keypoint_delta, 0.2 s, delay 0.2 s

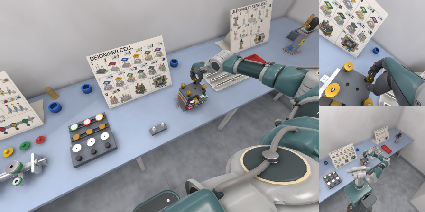R 199 579 581, 1 100 1, -40 -1 92, 23, tips 15 27 125, 24 64 126, 7 66 125, -10 40 66, -21 39 59. Base. Head -27 55. Camera 713, 0 82 57, 100 0 0

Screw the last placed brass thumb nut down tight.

R500501501495499502505499497t501499500i499498499m500493500r500500500l500500500 B500500500
